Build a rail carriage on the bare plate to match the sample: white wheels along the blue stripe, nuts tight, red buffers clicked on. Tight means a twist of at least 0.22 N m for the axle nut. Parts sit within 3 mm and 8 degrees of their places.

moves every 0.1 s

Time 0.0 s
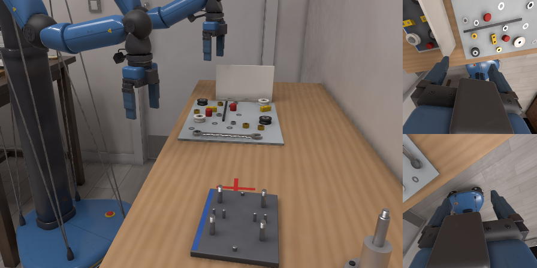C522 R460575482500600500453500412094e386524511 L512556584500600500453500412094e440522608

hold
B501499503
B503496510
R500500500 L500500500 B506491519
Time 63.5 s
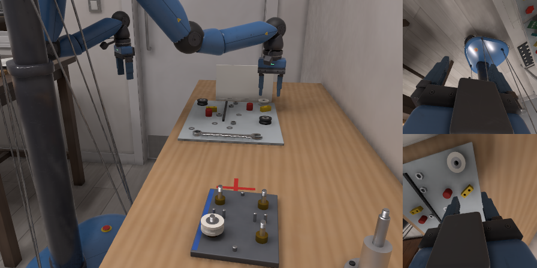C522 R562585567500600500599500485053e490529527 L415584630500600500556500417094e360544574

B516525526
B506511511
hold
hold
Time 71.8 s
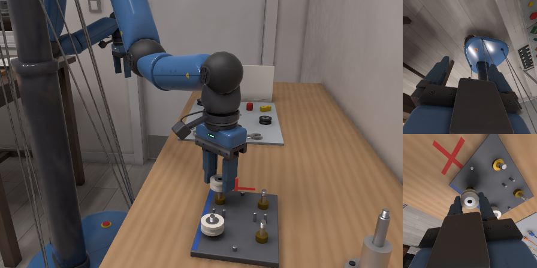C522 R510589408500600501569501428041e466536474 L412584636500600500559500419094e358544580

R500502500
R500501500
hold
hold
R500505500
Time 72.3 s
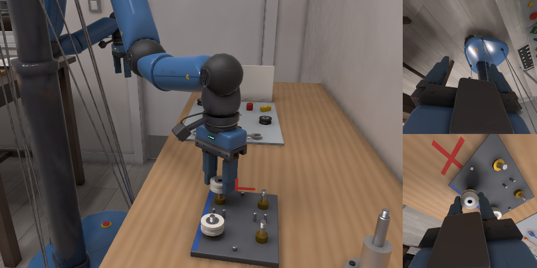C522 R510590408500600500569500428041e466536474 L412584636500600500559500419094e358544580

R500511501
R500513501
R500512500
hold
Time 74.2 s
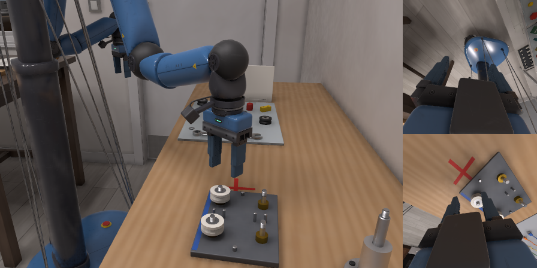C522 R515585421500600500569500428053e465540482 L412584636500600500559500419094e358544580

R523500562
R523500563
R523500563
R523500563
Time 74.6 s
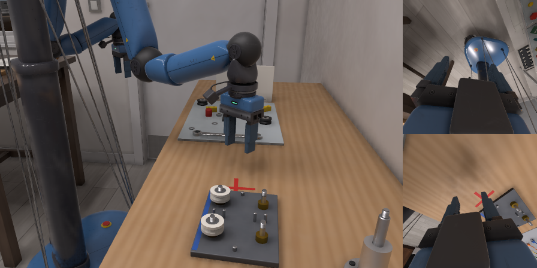C522 R525585449500600500569500428053e463544496 L412584636500600500559500419094e358544580

R523501563
R523501563
R523500563
R524500563
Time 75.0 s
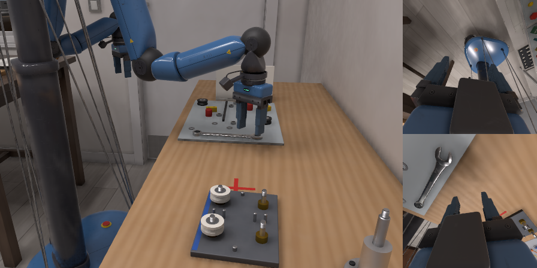C522 R535585477500600500569500428053e463546504 L412584636500600500559500419094e358544580

R524500563
R524500563
R524500563
R523501562
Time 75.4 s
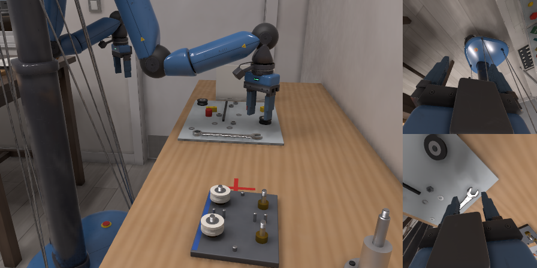C522 R544585501500600500569500428053e468544511 L412584636500600500559500419094e358544580

R522503559
R520507552
R514512537
R509514523
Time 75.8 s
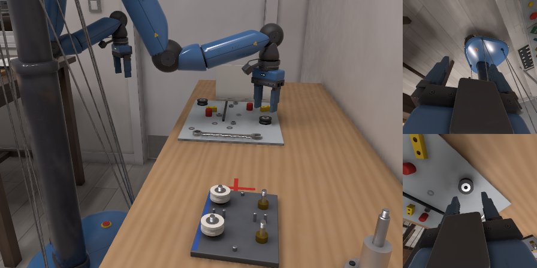C522 R553588527500600500569500428053e475542517 L412584636500600500559500419094e358544580

R504512511
R502507504
hold
R500501500
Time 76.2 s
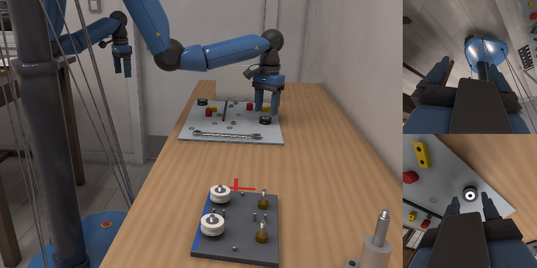C522 R555592530500600500569500428053e476541518 L412584636500600500559500419094e358544580

hold
R500500500
hold
hold
R500507500
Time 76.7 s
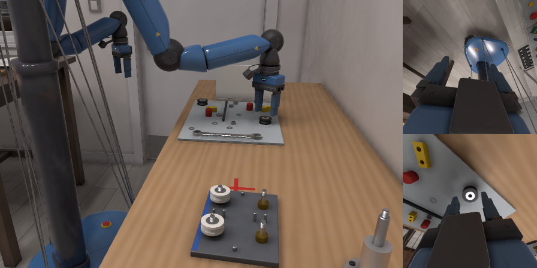C522 R555592530500600500569500428053e476541518 L412584636500600500559500419094e358544580

R500514500
R499516499
R499515499
R500509500
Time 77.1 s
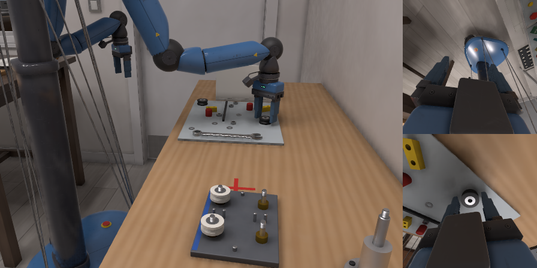C522 R554599530500600500569500428053e475542518 L412584636500600500559500419094e358544580

hold
hold
R500500500500500500460
R500500500500500500460
R500500500500500500460
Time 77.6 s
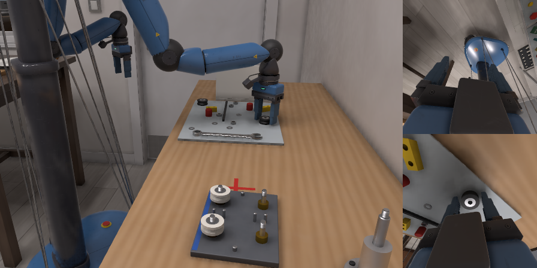C522 R555599530500600500569500428053e476542518 L412584636500600500559500419094e358544580

hold
hold
R500499500500500500460
hold
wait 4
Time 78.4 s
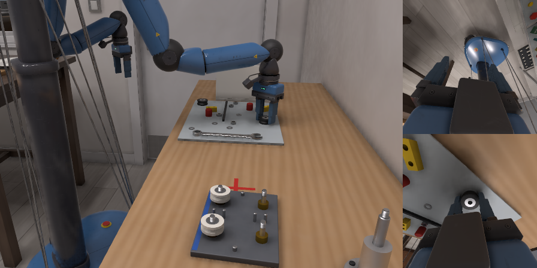C522 R555599530500600500569500428040e476542518 L412584636500600500559500419094e358544580

R499496500
R499490500
R500483500
R500478498
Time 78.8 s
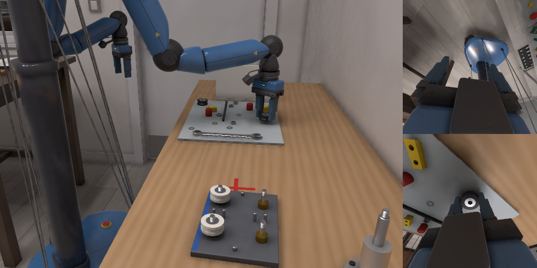C522 R555595530500600500569500428040e476542518 L412584636500600500559500419094e358544580

R498474489
R495473476
R492481457
R490491442
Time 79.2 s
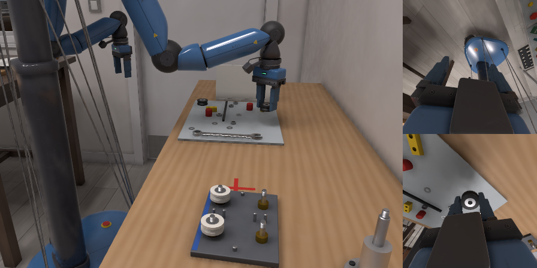C522 R553585522500600501569500428040e474542515 L412584636500600500559500419094e358544580

R488497436
R488500434
R489501435
R489500435
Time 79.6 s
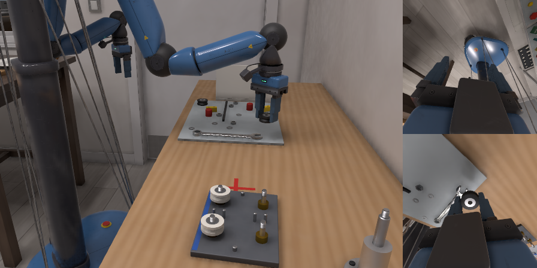C522 R548584490500600501569501428040e472543506 L412584636500600500559500419094e358544580

R488500435
R488500434
R489500434
R488501434
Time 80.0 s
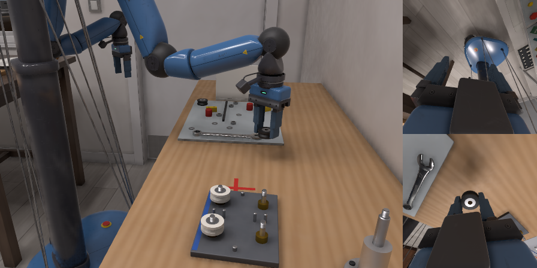C522 R543584461500600501569501428040e473541496 L412584636500600500559500419094e358544580

R488500434
R489499434
R489500435
R489500438
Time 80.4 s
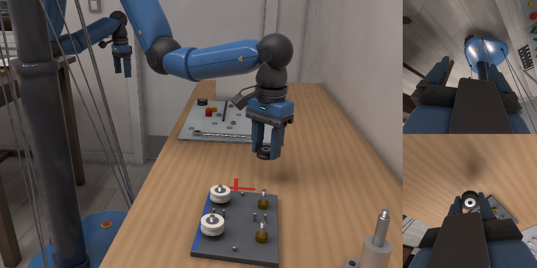C522 R538584432500600501569501428040e477535482 L412584636500600500559500419094e358544580

R491500446
R493500454
R494500465
R496501474
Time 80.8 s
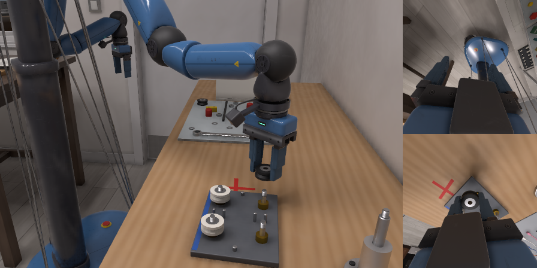C522 R534585411500600501569501428040e480527469 L412584636500600500559500419094e358544580

R497503482
R498503488
R499503494
R500502497
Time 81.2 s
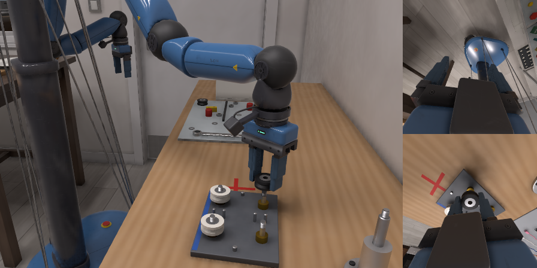C522 R533586405500600500569501428040e481524465 L412584636500600500559500419094e358544580

hold
hold
hold
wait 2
R500501500
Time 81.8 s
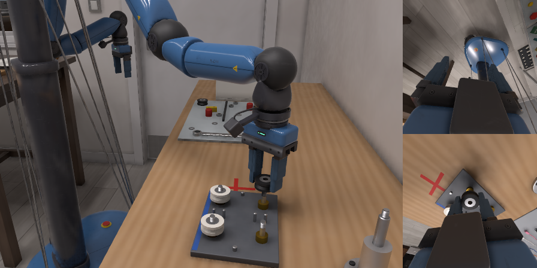C522 R533587405500600500569500428040e481524465 L412584636500600500559500419094e358544580

R500503500
R500503500
R500503500
R500503500
